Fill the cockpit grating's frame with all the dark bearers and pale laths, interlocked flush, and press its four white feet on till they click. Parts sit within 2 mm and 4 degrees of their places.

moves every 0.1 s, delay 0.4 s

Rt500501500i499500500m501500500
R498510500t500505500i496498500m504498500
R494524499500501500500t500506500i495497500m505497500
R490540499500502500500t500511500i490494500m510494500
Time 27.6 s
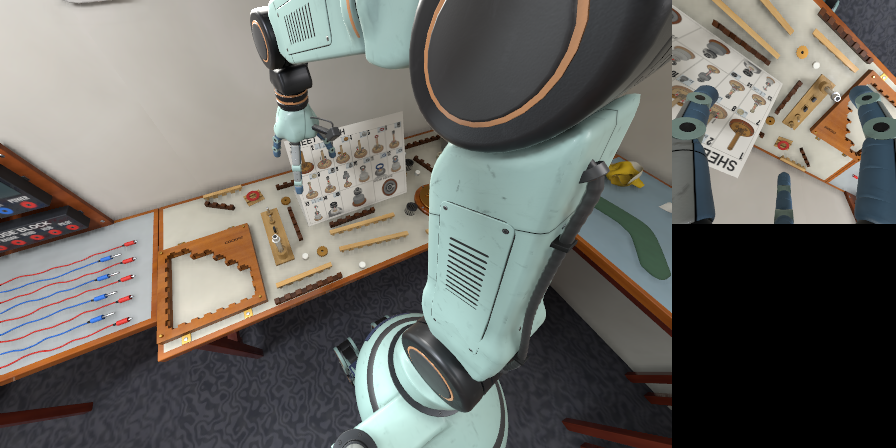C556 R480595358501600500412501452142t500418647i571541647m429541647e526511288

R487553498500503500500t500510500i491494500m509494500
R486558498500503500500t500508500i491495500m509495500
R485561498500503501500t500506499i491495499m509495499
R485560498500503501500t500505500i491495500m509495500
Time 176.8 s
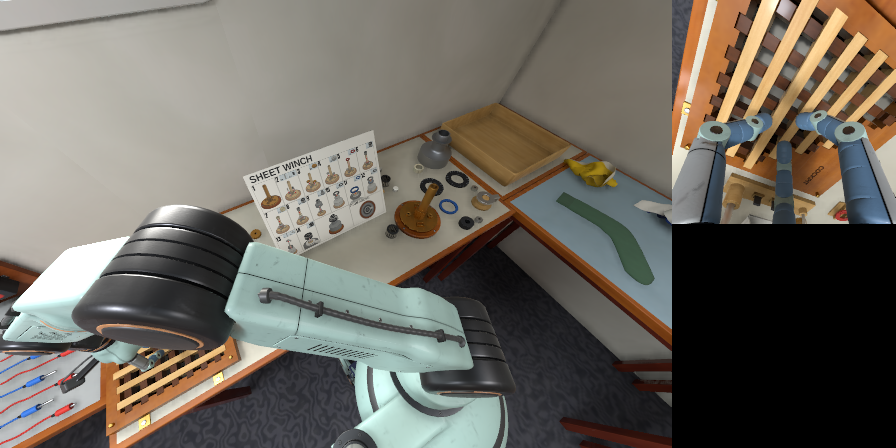C556 R390654267500600500451500587031t500477646i520511646m480512646e465549268

R501511500
R500508500
R500506500
R500504500
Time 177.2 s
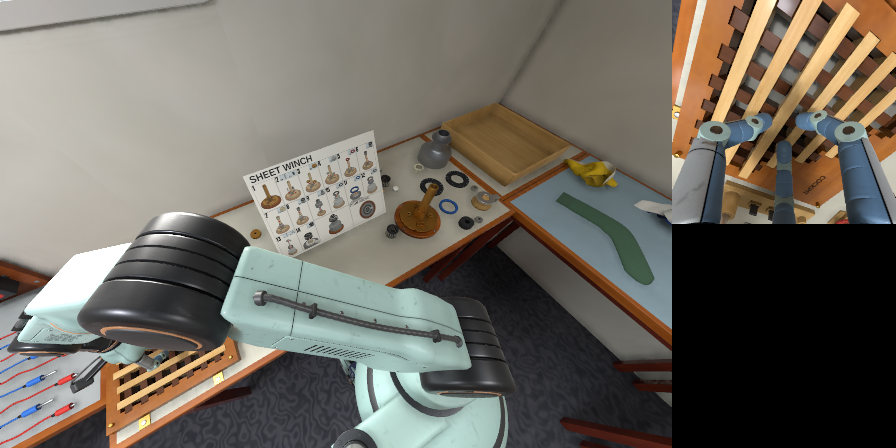C556 R390660266500600500449500586031t500477646i520511646m480512646e464552268

hold
Rt500505500i496498500m503498500
hold
Ri496498500m503498500
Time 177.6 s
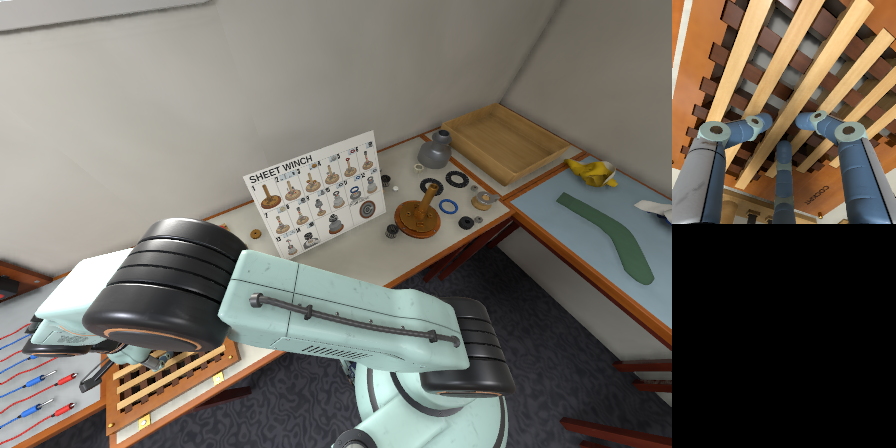C556 R390663266500600500449500586031t500477646i520511646m480512646e463553268

Rt500505500i496498500m504498500
Rt500499500i500499500m504498500
Rt500499500m504497500
Rm504497500
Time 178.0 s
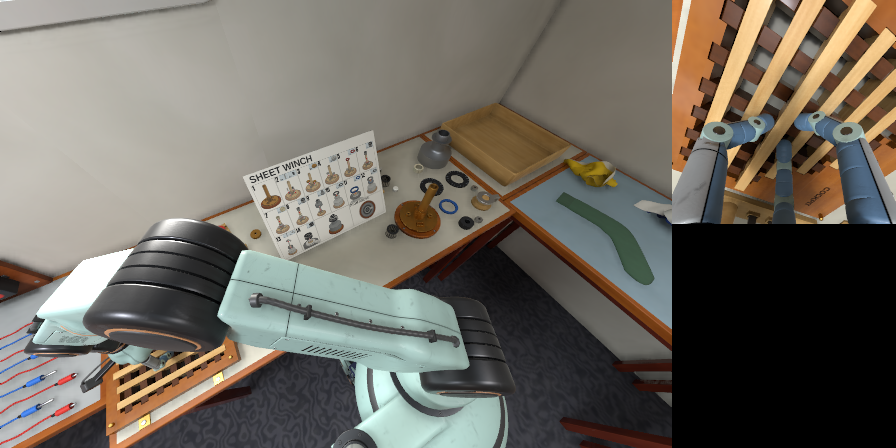C556 R390663266500600500449500586024t500481647i517510647m482511646e463553268

Rm504497500
Rm505496500
Rm505496499
hold
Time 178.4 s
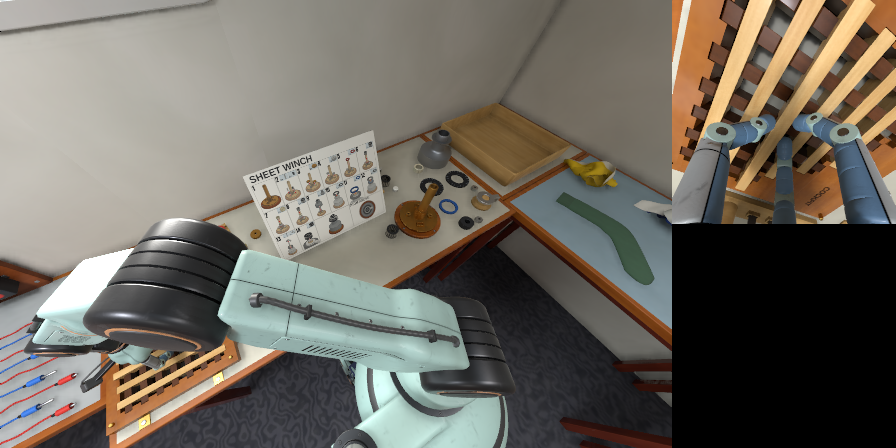C556 R390663266500600500449500586022t500480647i517510647m485509647e463553268

Rt500502499i497499499m502497498
hold
R500500500i498499499
R500499500
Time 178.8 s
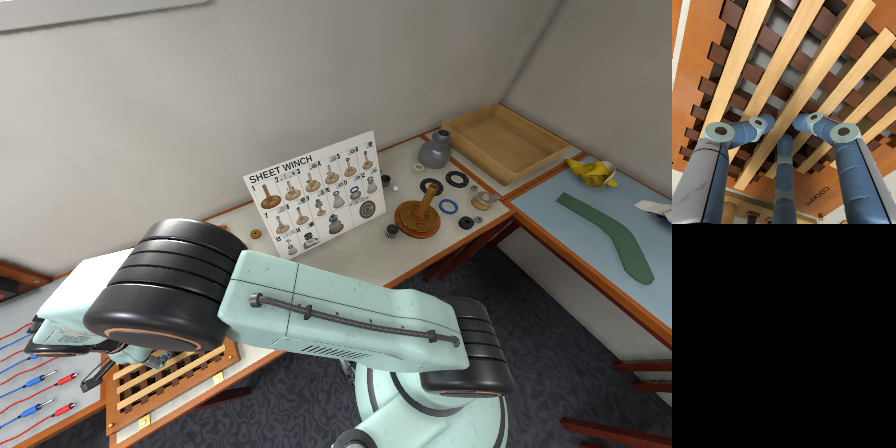C556 R390663266500600500449500586020t500480647i517509647m489508648e463553268

hold
Ri501499500
R499499500
hold
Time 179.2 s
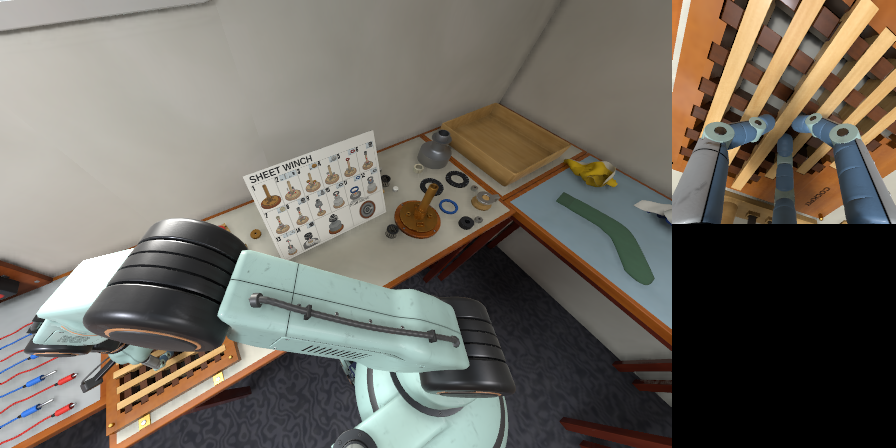C556 R390663266500600500449500586018t500480646i515509646m489508647e463553268

hold
R500499501498499500500
R499498501497499499500
R499499501498500500500
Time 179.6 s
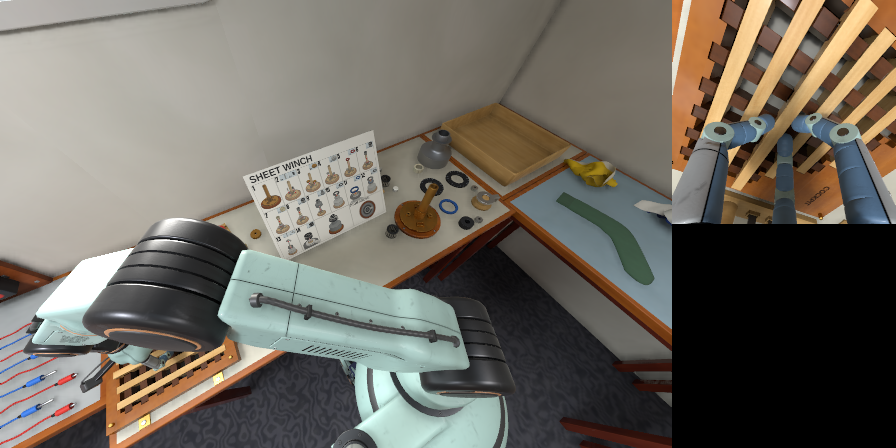C556 R390663266500600500449500586018t500480646i516509646m489508647e463553268

R500501500
hold
hold
hold
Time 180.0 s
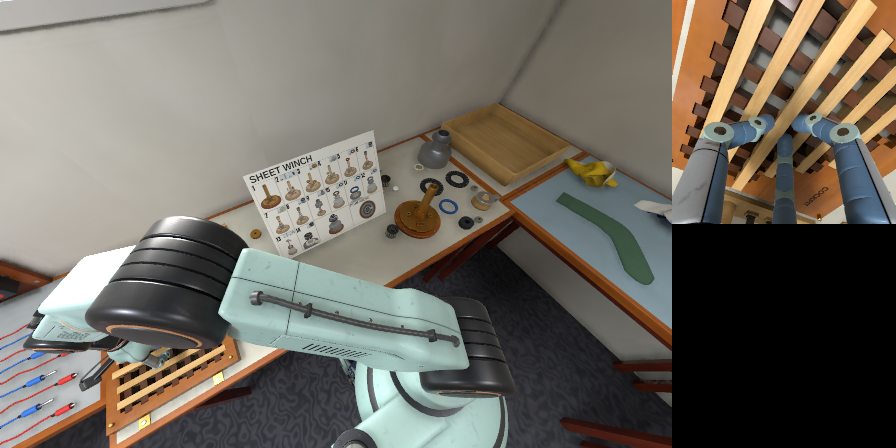C556 R390663267501600497449503586018t500480646i516509646m489508647e463554269

R500502500
R500503500i500499500m501498500
Rt500501500m500499500
R500502500t500499500i501501500m499501500
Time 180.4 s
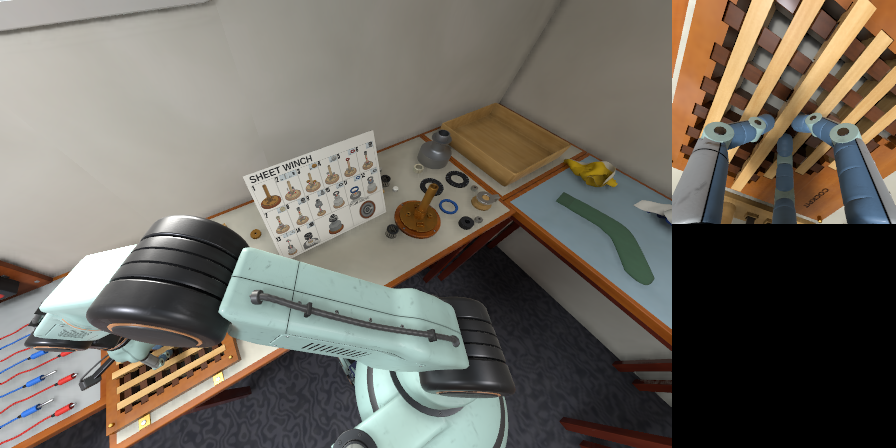C556 R390663267500600497449502586019t500480646i516509646m489508647e463553269

Rt500497500i502502500m497502500
hold
Ri501500500
R500500500i501500500m497502501
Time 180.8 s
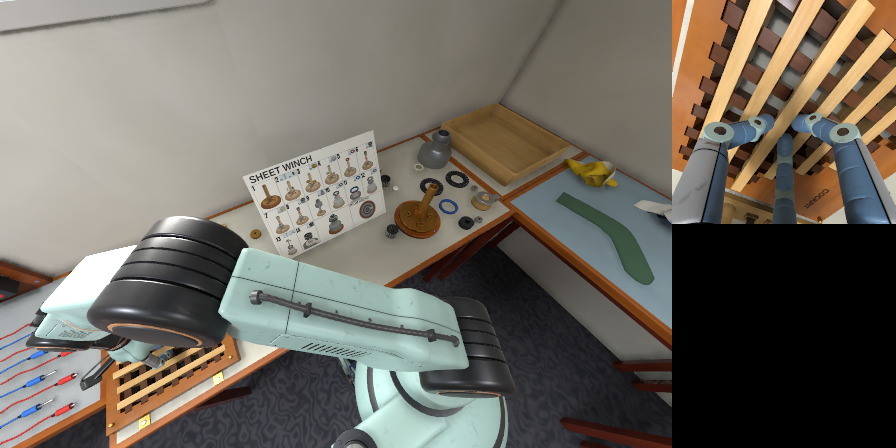C556 R390663267500600497449502586019t500479647i516509646m489507647e463554269

R500494500m496502502
R501487502t500501500m496502502
R509482511500503500500m494503500
R518480523500506500500i501501500
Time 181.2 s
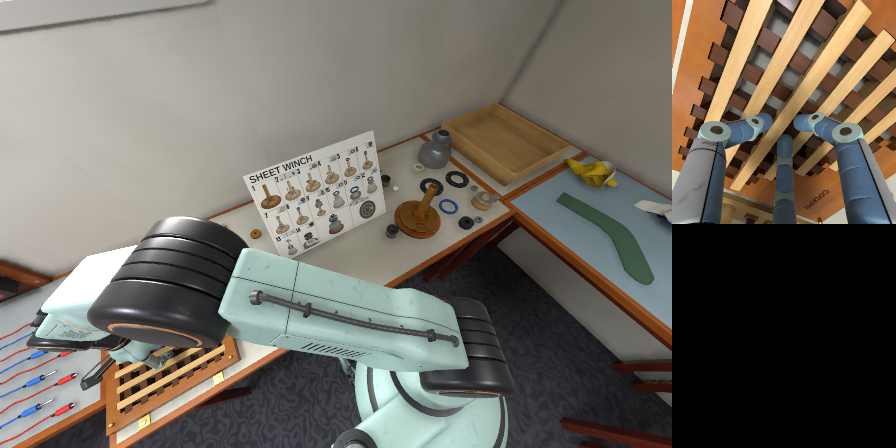C556 R390663267500600497449502586023t500477647i518510646m488508646e463554269

R527477535499509500500m496501499
R534476543498512499500t500499500i502501500
R537477547498514499500m499500500
R539480549499514499500
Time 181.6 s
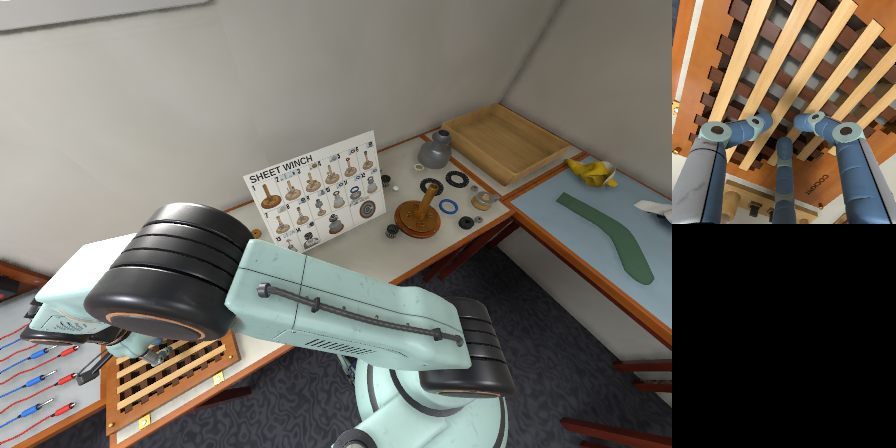C556 R394657271500600497452502588027t500478647i518510646m482511647e467547272

R540483549499514499500
R540485548498513499500m499500500
R541486546498513500500
R545488544499513500500
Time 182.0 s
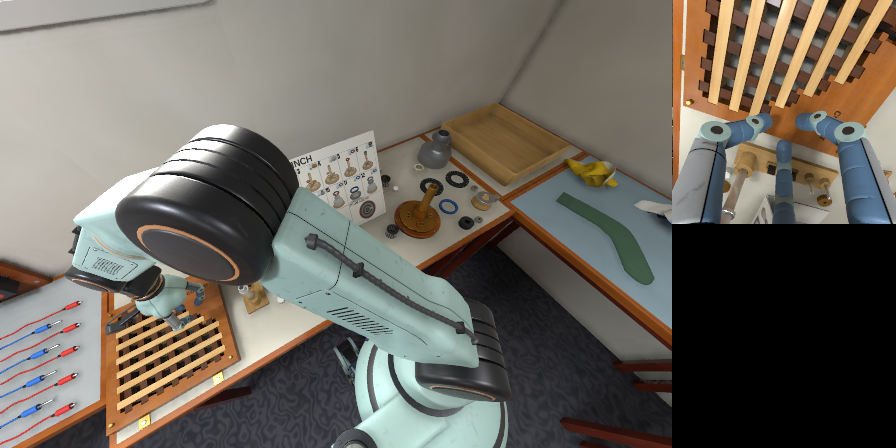C556 R410647291499600495470505595030t500477647i520511646m480511646e480534282

R549491540499512499500
R552493537499512499500
R554495534499512500500
R555496532499511500500
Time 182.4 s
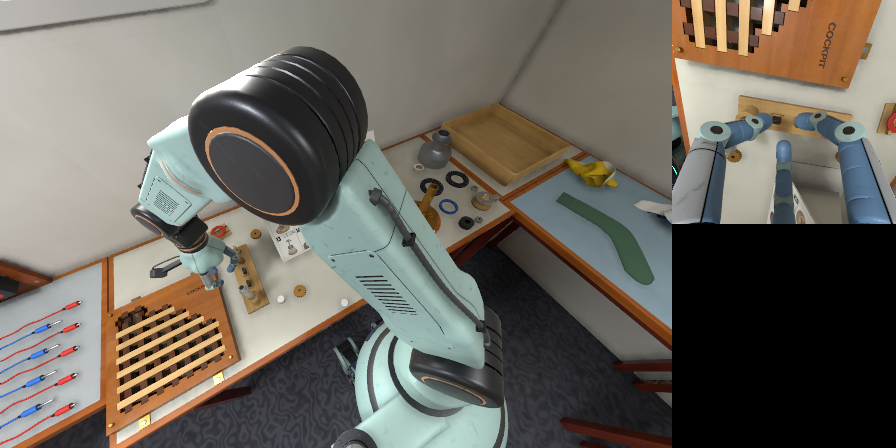C556 R429641311497600492490507599030t500477647i520511646m480511646e494526290

R555497530499511500500
R556498530500511500500
R558498530500512499500
R557498530499512500500
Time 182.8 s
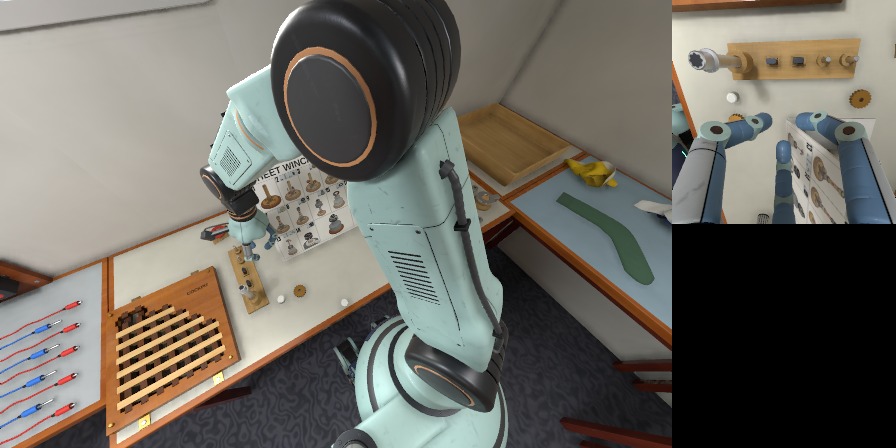C556 R453639326495599491508510599030t500477647i520511646m480511646e508519293

R556499530499511500500
R557499531499511500500
R556499530500511500500
R557499530500511500500
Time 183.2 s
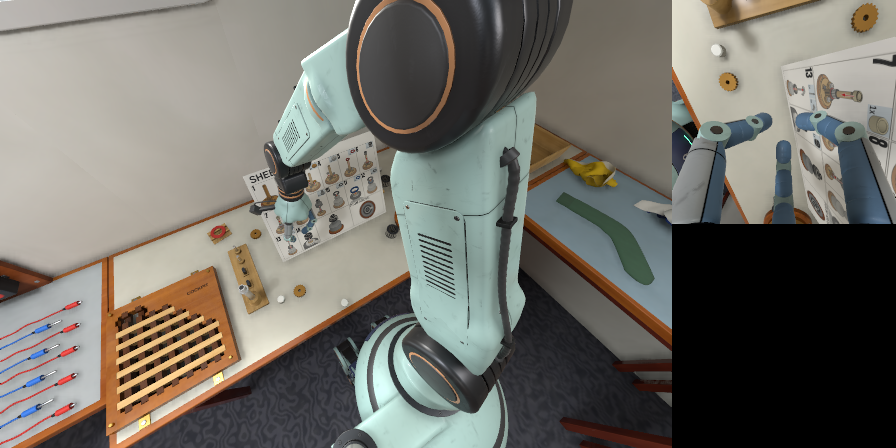C556 R477638338492599490525512596030t500477647i520511646m480511646e520515295

R556499530499511500500
R557500531499511500500
R558500532500512500500
R557500532500511499500
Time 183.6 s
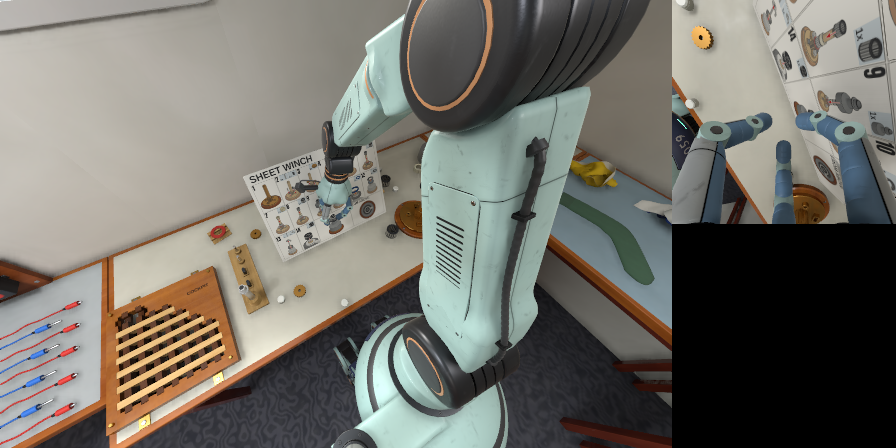C556 R502637351489599491541513590030t500477647i520511646m480511646e529515298

R555501534499511500500
R554503536499511500500
R551506538500511500500
R547509542500511500500
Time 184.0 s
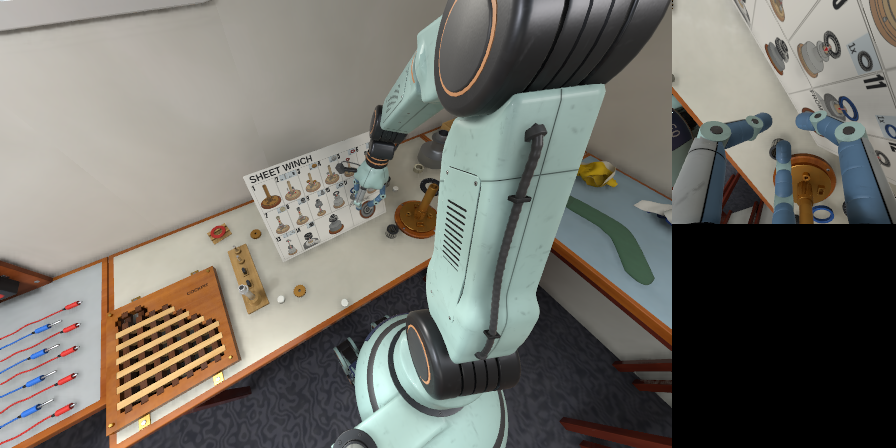C556 R528637364486599491556515582030t500477647i520511646m480511646e537517305

R539514547499511500500
R532520551499511499500
R516526553499510498500
R498529550500509497500
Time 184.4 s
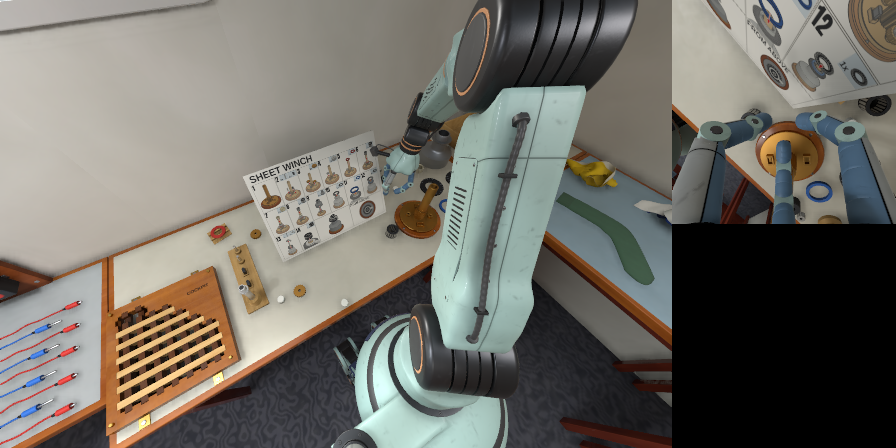C556 R550639381483598492569517571030t500477647i520511646m480511646e547525318

R473529536500507496500
R456527521499505496500
R463522509500503496500
R478518503
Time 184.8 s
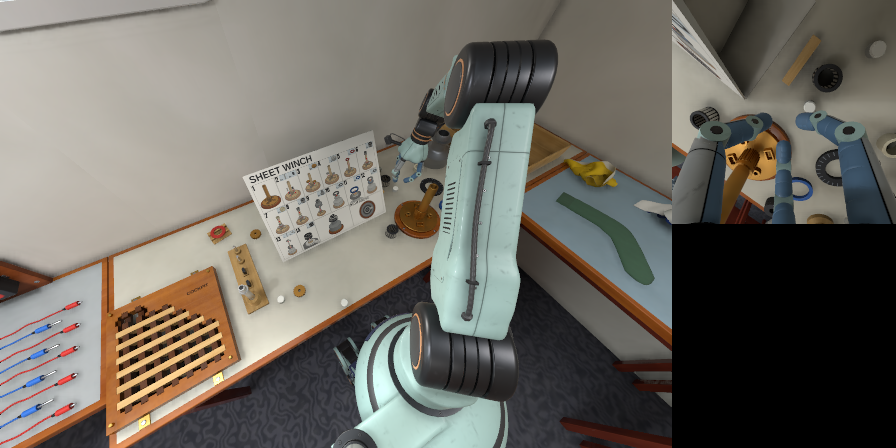C556 R558649402484598492579517559030t500477647i520511646m480511646e552543334

R492510500502500499500
R498503499
hold
R499499500500500500500
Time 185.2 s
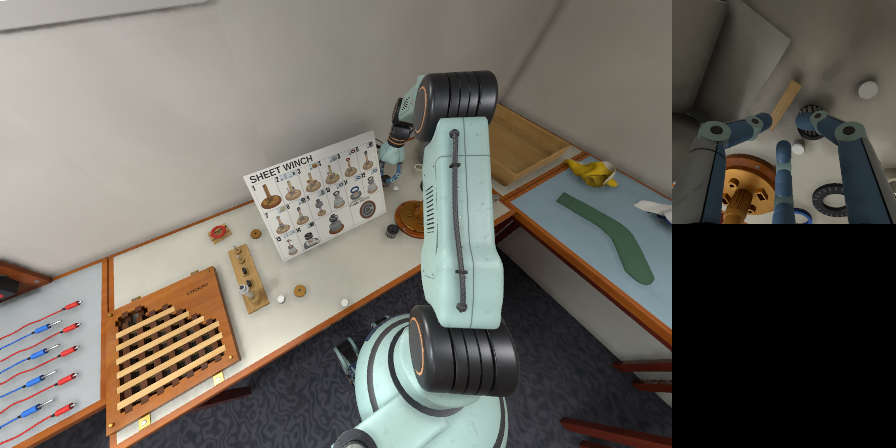C556 R545659408489599492583514555030t500477647i520511646m480511646e546551340

R499501500
R498509500
R497517500
R498518501
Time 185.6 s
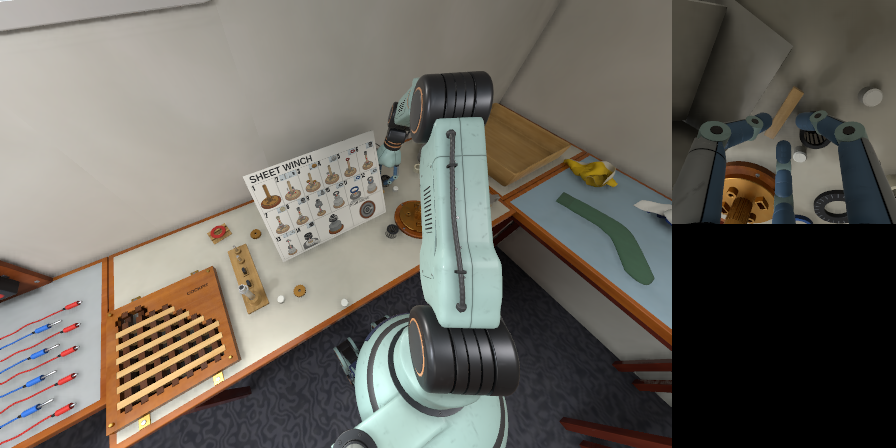C556 R544660408489599493583513555030t500477647i520511646m480511646e545551340

R500515501t500505500i496498500m504498500
R500509500
Rt500505500i496498500m504498500
Rt500501500i496498500m504498500
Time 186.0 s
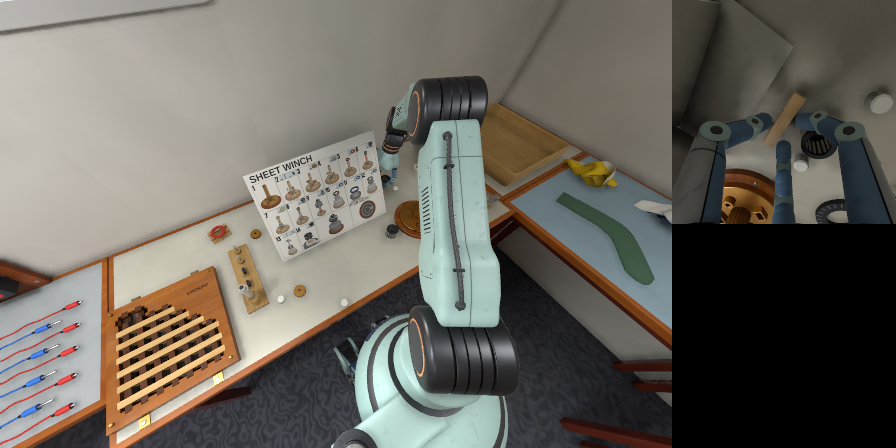C556 R543665408489599493583513555030t500477647i520511646m480511646e544554341

Ri496497500m504497500
Ri496497500m505497500
Ri495497500m505497500
Rt500501499i495496499m505497499
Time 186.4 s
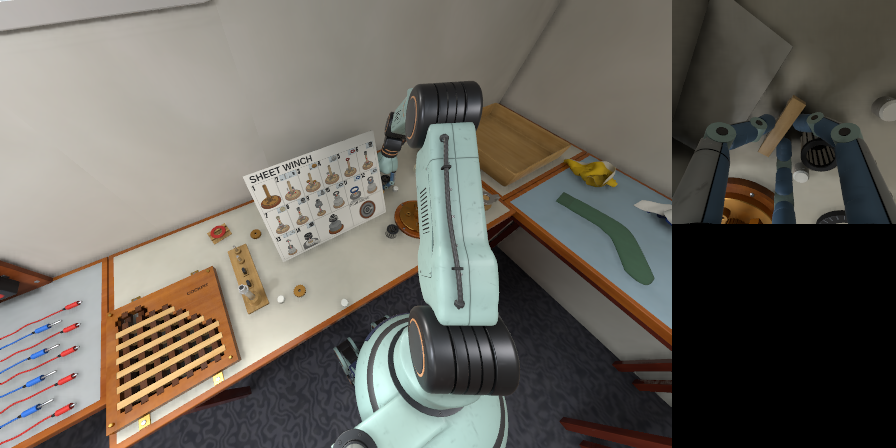C556 R543667408489599493583513555022t500481647i516510647m483510647e544556342

Ri495496499m506496499
Ri495496499
Ri495496499m505496499
Rt500502499i495496499m505496499
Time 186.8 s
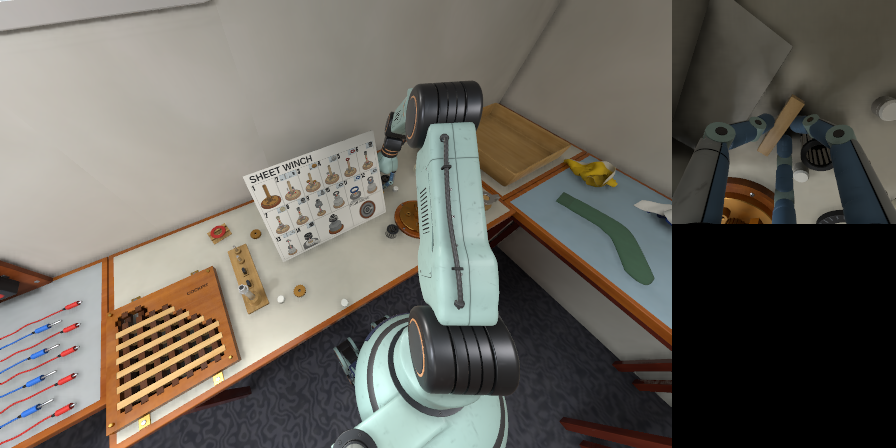C556 R543667408489599493583513555017t500479647i512508647m488508647e544555342

Ri495496499m505496499
Rt500504499i498498498m502497498
hold
R500495500
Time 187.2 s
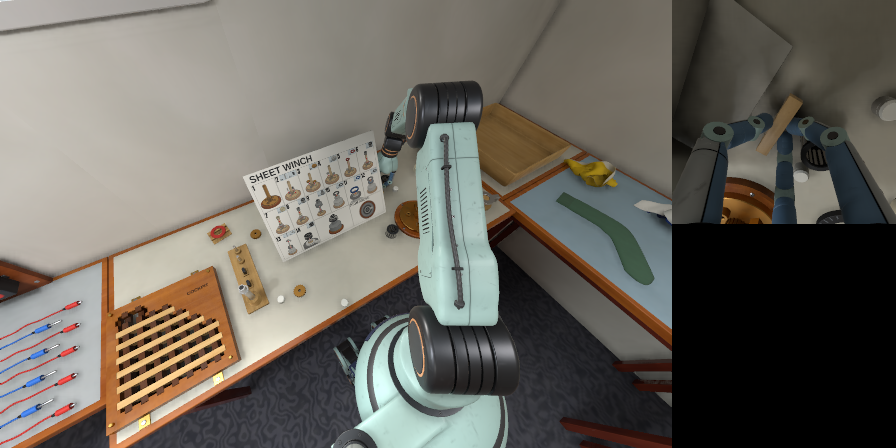C556 R543667408489599493583513555012t500478647i508506647m492506647e544555342

R500487500
R500473500
R500465499
R500475500
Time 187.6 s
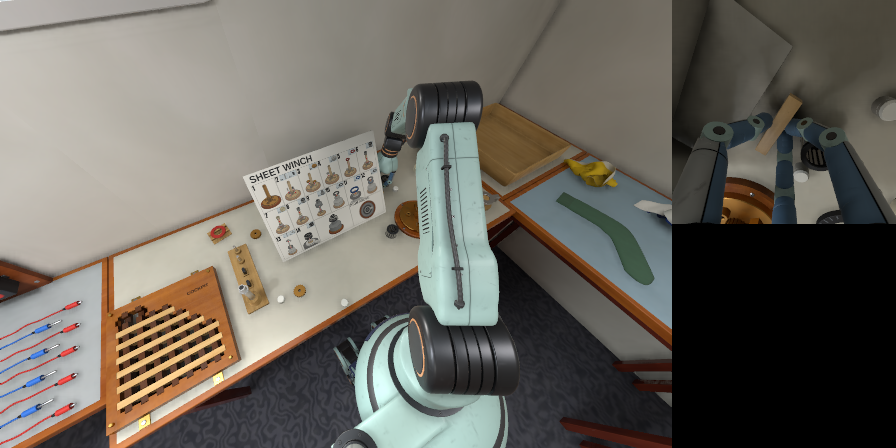C556 R543667408489599493583513555011t500478648i507506646m493505647e544555342

R500491500
hold
hold
R494494513499493501500
